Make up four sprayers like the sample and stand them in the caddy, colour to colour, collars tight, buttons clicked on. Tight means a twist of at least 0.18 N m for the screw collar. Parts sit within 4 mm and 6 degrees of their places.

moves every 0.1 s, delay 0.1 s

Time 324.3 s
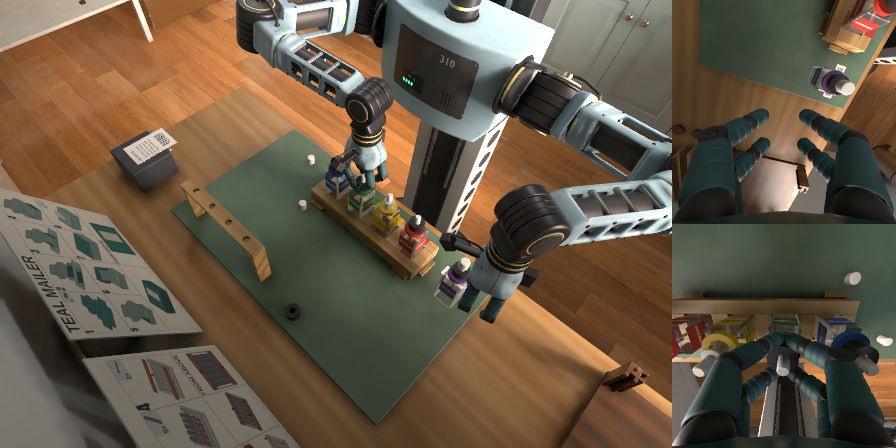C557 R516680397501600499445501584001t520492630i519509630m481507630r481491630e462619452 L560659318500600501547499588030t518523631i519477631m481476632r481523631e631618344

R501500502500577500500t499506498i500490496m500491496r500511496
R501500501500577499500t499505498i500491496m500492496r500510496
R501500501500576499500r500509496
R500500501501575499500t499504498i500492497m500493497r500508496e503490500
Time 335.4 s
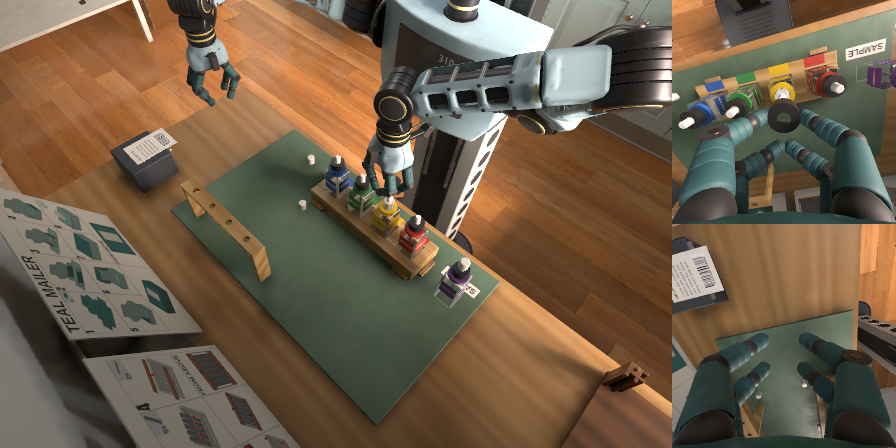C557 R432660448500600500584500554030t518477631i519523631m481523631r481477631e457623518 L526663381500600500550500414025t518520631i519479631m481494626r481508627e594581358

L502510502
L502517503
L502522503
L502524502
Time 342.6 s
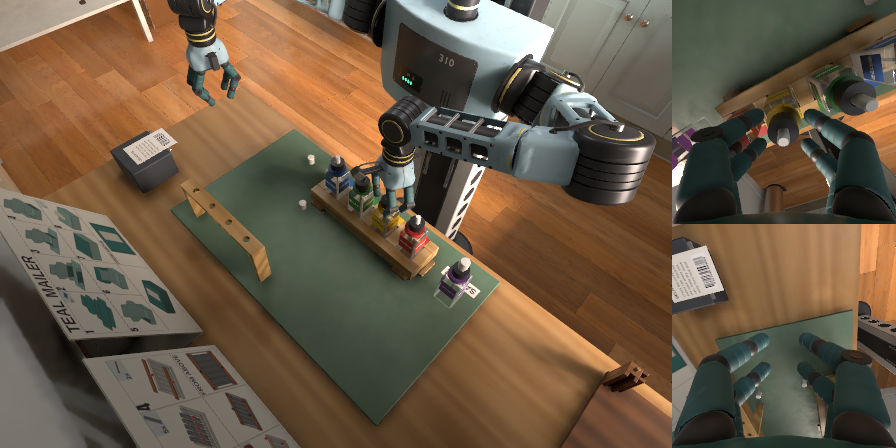C557 R432660448500600500584500554030t518477631i519523631m481523631r481477631e457623518 L530679384500600500451500587041t519528631i519471631m481472631r481528631e591603342

L501499500500422500500
L501499500500422500500t500495500i500505500m500505500e499487507
L501499500500422500500i500503499r500497499
L501500500499423500500t500493498i500511497m500510497r500490497
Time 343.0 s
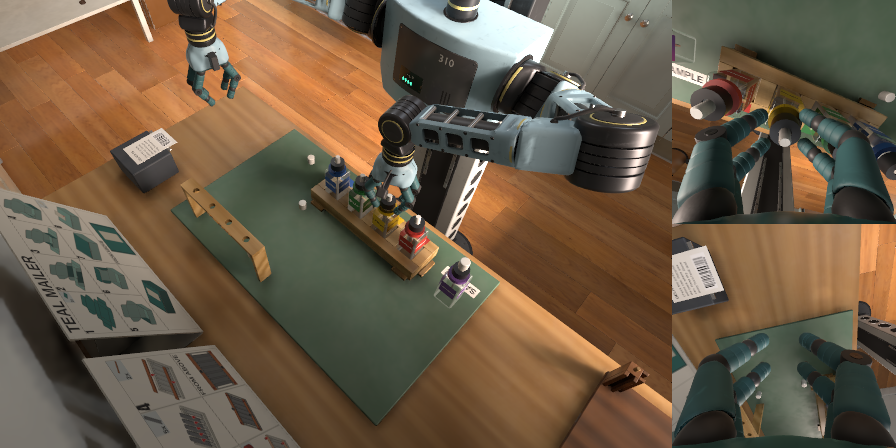C557 R432660448500600500584500554030t518477631i519523631m481523631r481477631e457623518 L530679384500600500402500521030t519523631i519476631m481477631r481523631e591599344

L501500500499423500500t500497499i500505499m500504499r500496499e498484509
L502500500500427500500t500501500i500500501m500499500r500501501
L502499500500435500500t500503501
L502499500500451500500
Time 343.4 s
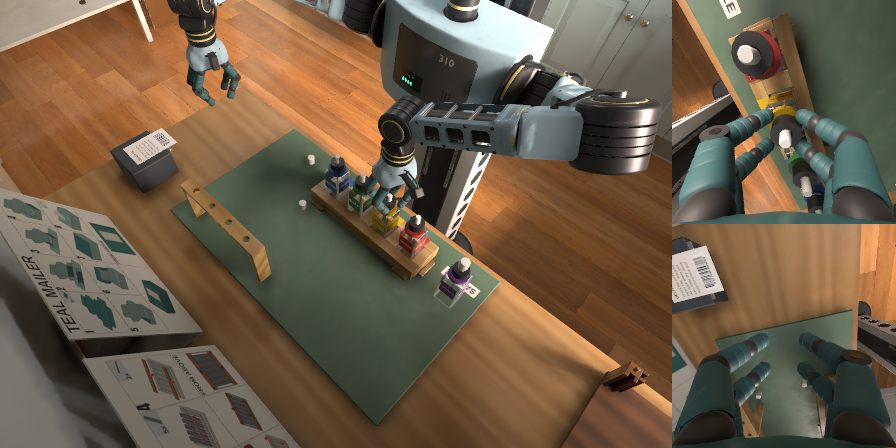C557 R432660448500600500584500554030t518477631i519523631m481523631r481477631e457623518 L530679384500600500417500444025t519521631i519480631m481480630r481521630e591595347

L501499500500470500500
L501500500t500489500i500510500m500510500r500489500
Lm500511501
Lt500495500i500502500m500505501r500495500
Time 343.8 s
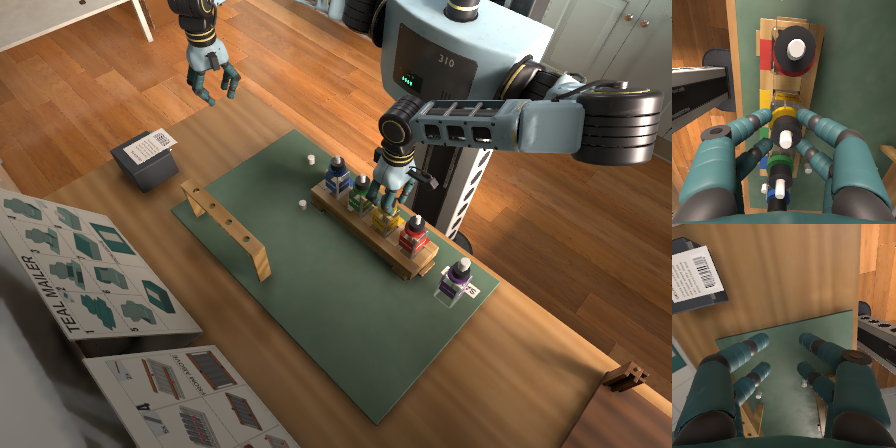C557 R432660448500600500584500554030t518477631i519523631m481523631r481477631e457623518 L530679384500600500435500424013t519514631i519485631m481484631r481515631e591593348

Lt500497498i500507497m500506498r500493497
Lt500493497i500515494m500512494r500486494
Lt500487494i500523489m500520489r500479489
L501499500500508500500t500488495i500521490m500519491r500480490
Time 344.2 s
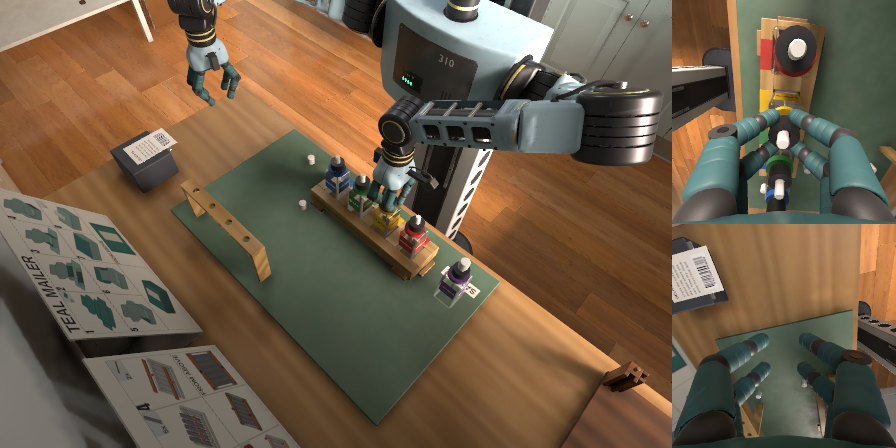C557 R432660448500600500584500554030t518477631i519523631m481523631r481477631e457623518 L530679384500600500435500424003t519510629i519491629m481491629r481509629e591593348

L501499500500521500500t500489495
L501500500500538500500t499491496r500484492e500506496
L502500500500553500500
L502500500500564501500i500517491r500483492
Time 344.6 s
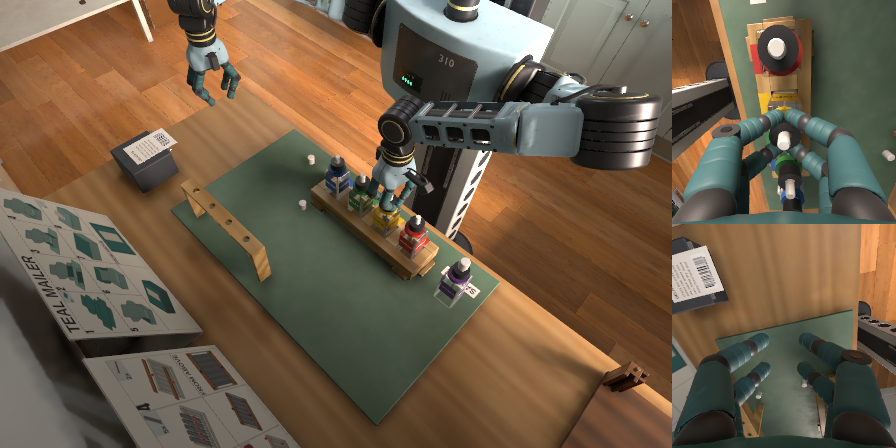C557 R432660448500600500584500554030t518477631i519523631m481523631r481477631e457623518 L530679384500600500414500449000t520508628i519492629m481494628r481508629e591595347

L502500501500569501500
L502500500500571500500e500513492
L501500500500571500500
L501500500500572500500
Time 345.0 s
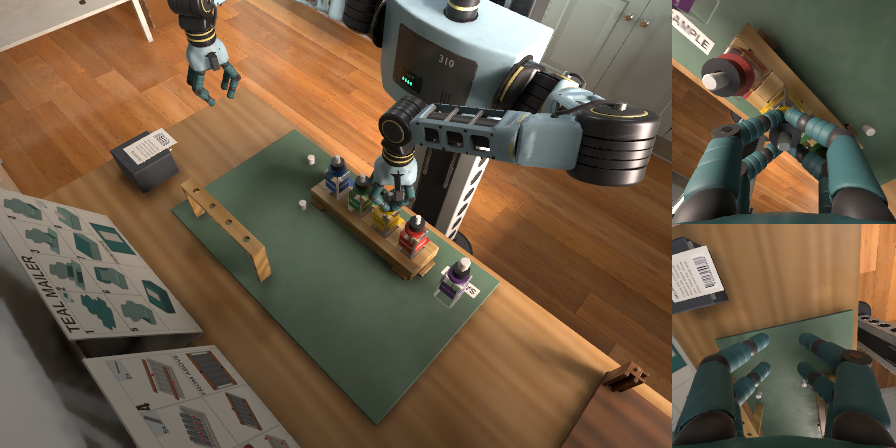C557 R432660448500600500584500554030t518477631i519523631m481523631r481477631e457623518 L530679384500600500403500523000t520508628i519492629m481494628r481509629e591599344

L501500500500572500500e500512494
L501500500500572500500
L502500500500572500500
L502500500501571500500e501511495
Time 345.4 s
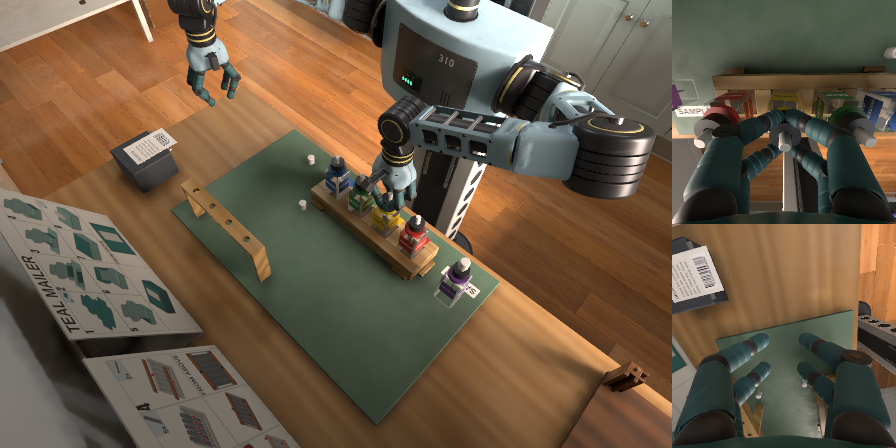C557 R432660448500600500584500554030t518477631i519523631m481523631r481477631e457623518 L530679384500600499447501585000t520508628i519492629m481494628r481509629e591603342

L502500501501571500500
L501500501501572500500
L501500500500572500500e500510496
L501500500500572500500
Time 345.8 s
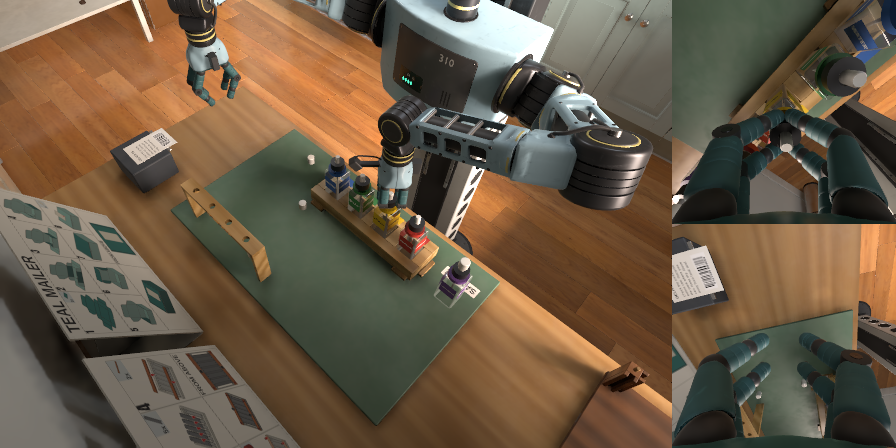C557 R432660448500600500584500554030t518477631i519523631m481523631r481477631e457623518 L530679384500600500523500597000t520508628i519492629m481494628r481509629e591607341

L502500500500572500500
L502500500500572500500e501508497
L501500500500572500500
L501500500500571500500
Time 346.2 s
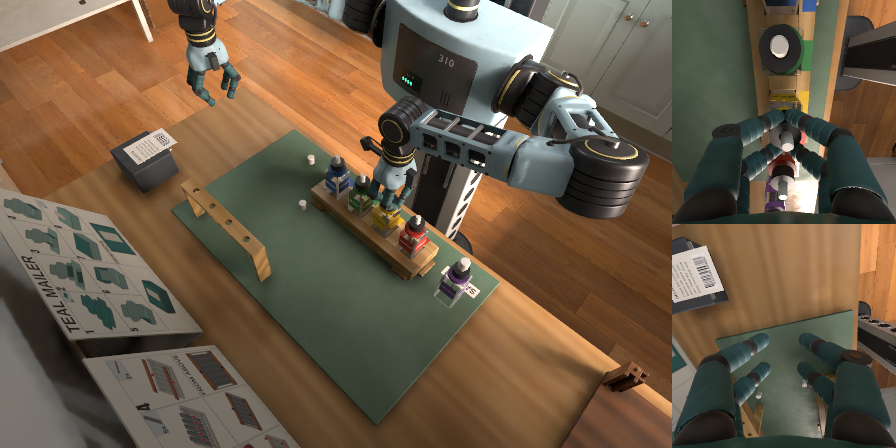C557 R432660448500600500584500554030t518477631i519523631m481523631r481477631e457623518 L530679384500600500585500553000t520508628i519492629m481494628r481509629e591609340

L501500500500571500500e499507498
L501500500500567500500
L501500500500561500500
L501500501500546500500
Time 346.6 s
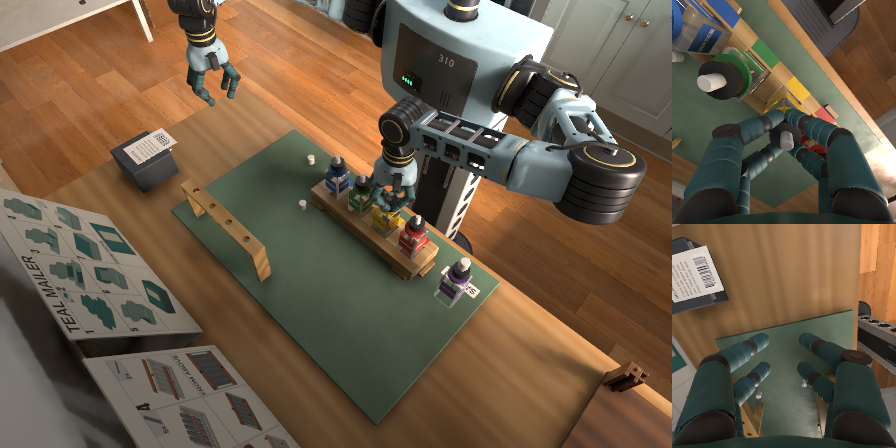C557 R432660448500600500584500554030t518477631i519523631m481523631r481477631e457623518 L530679384499600500599501490000t520508629i519492629m481494628r481509629e591611339

L502500501500528499500
hold
hold
hold
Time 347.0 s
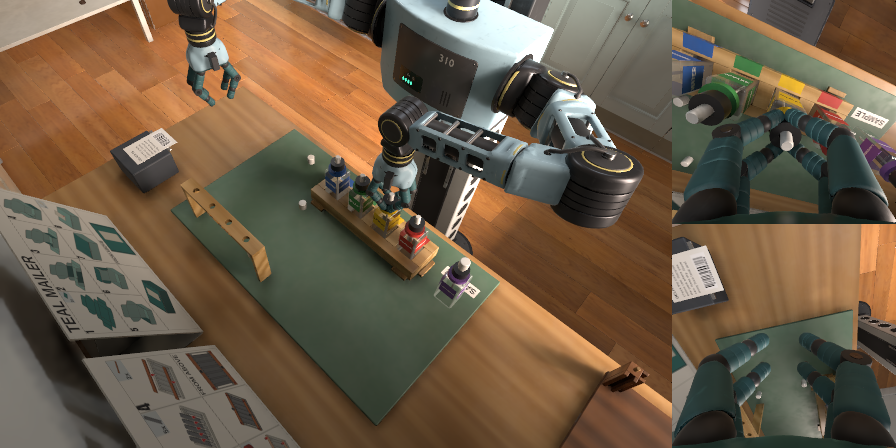C557 R432660448500600500584500554030t518477631i519523631m481523631r481477631e457623518 L530680384500600499591500458000t520508629i519492629m481494628r481509629e591613339

hold
Li500517492
Lt499496498i500510495m500507496r500489495
Lt499506501i500497500m500494501r500503500
Lt499513502i500487502m500485503r500512502
Lt499514502i500485502m500484503r500514502
Lt499512502i500486502m500484503r500514502
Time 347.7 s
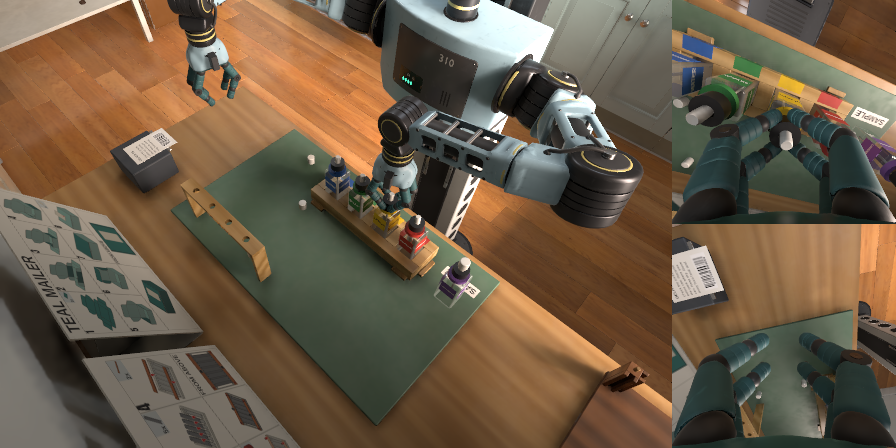C557 R432660448500600500584500554030t518477631i519523631m481523631r481477631e457623518 L530680384500600499591500458014t519516630i519486630m481487629r481514630e591613339

Lt500504501i500490501m500488502r500506501
Li500493500m500492501
L501500500500498500500t500498500i500499500m500500499r500499500
L501499500500486501500i500503500m500504500
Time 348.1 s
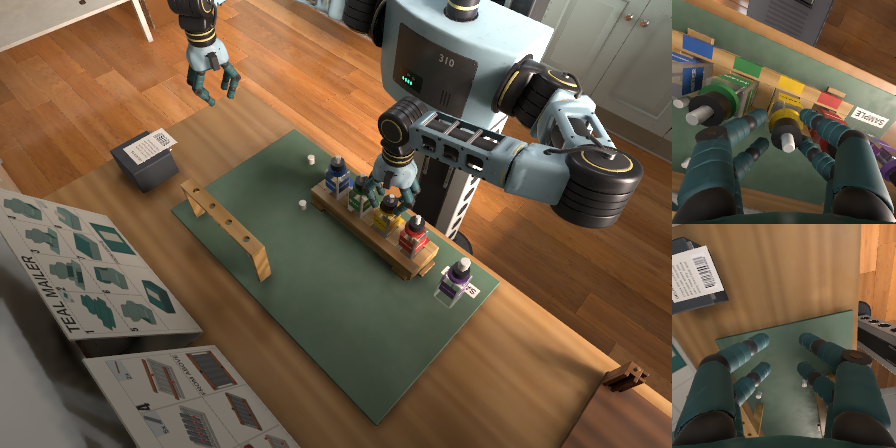C557 R432660448500600500584500554030t518477631i519523631m481523631r481477631e457623518 L530680384500600500591500458033t519523631i519474631m481473632r481523631e591613339

L501499500500471501500i500504500e501496501
L501499500500454501500m500503500
L501500500500441500500
L501500500500433500500i500501500e499492503
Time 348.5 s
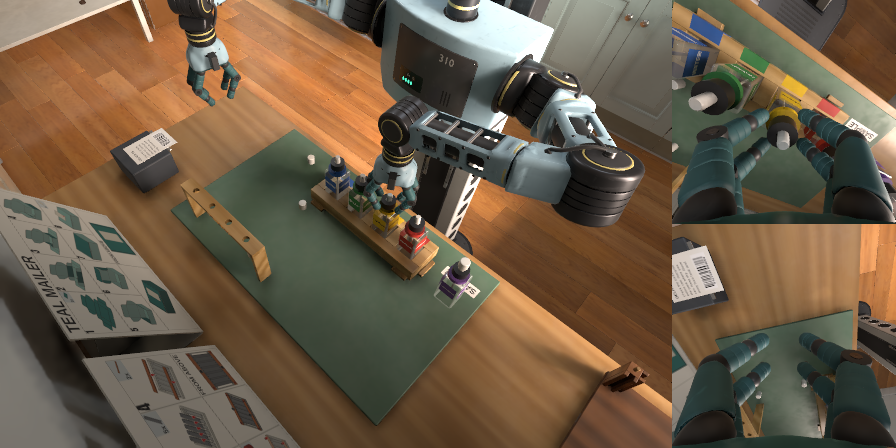C557 R432660448500600500584500554030t518477631i519523631m481523631r481477631e457623518 L530679384500600500599500490029t519522631i519477631m481477631r481522631e591611339

L501500500500430500500
L502499500500429500500
L502499500500429501500e501491503
L502500500500428501500
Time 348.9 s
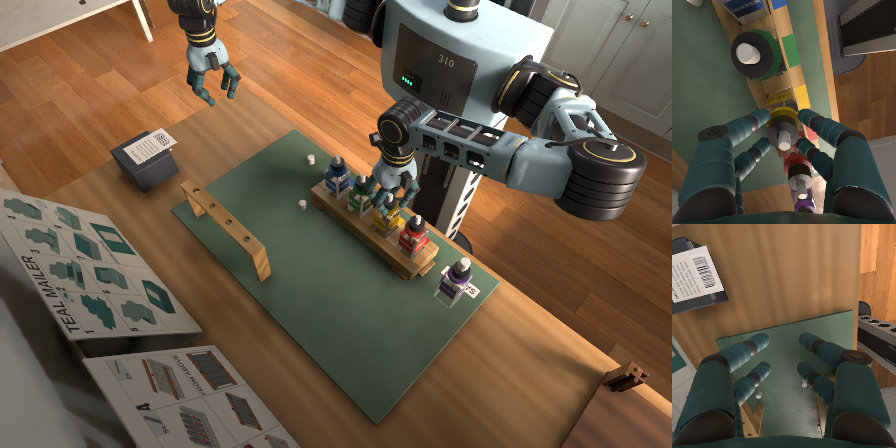C557 R432660448500600500584500554030t518477631i519523631m481523631r481477631e457623518 L530679384500600500579500561028t519522631i519478631m481478631r481522631e591609340

L501500500500428501500
L501500500500428500500e499490504
L501499500500429500500
L501499500500429500500
